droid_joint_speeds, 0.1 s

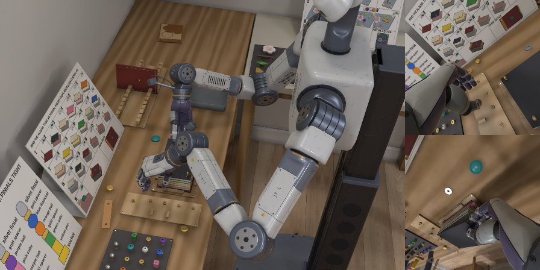R joints 24 13 -24 97 56 -99 119, 485 -10 87, -14 94 -30, 2 -30 -95, 3, tips 16 39 124, 21 58 125, 4 56 125, -12 56 121, -28 54 109. L joints 26 45 -41 122 24 -82 51, 498 201 95, 0 0 -100, -100 0 0, 31, tips 15 -24 125, 21 -70 126, 4 -70 126, -12 -70 122, -28 -72 110. Torso joints 734. Base. Camera 230 1342 1325, 9 -75 -66, -98 -17 6

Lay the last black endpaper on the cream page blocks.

[-0.02, 0.26, 0.16, 0.07, 0.28, -0.02, -0.07, 0.89, 0.000, 0.000, 0.000, 0.000, 0.000, 0.000, 0.000, 0.000, 0.000, 0.000, 0.000, 0.000, 0.000, 0.000, 0.000, 0.00, 0.00, 0.00, 0.00, 0.00, 0.00, 0.00, 0.68, 0.000, 0.000, 0.000, 0.000, 0.000, 0.000, 0.000, 0.000, 0.000, 0.000, 0.000, 0.000, 0.000, 0.000, 0.000, 0.000, 0.000, 0.000, 0.00]
